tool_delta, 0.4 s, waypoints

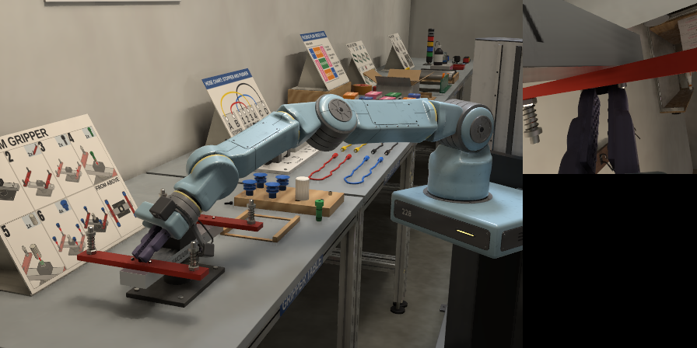R -196 426 1100, -56 60 -57, 71 0 -70, 9. Base. Camera 511, 0 25 97, 100 -1 0

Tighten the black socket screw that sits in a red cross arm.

R500500500509500506492 B500500500
